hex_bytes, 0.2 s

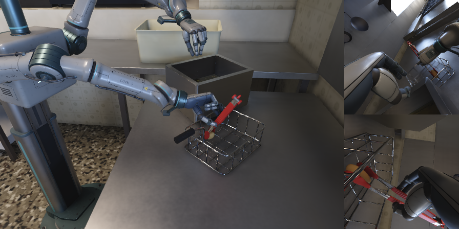R 152 449 650, 66 51 -55, 71 -20 68, 25, tips 15 25 122, 24 65 122, 7 64 122, -7 28 64, -17 31 56. L 87 284 883, 20 95 -24, -48 31 82, 27, tips 15 -27 122, 23 -68 123, 6 -69 123, -8 -31 78, -18 -32 70. Camera 592, -1 55 84, 100 2 0

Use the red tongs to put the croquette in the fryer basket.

87F7EF858800800800E4C800800800800800800800800800800800800800800800800800800800800800B60800800800800800800800800800800800800800800800
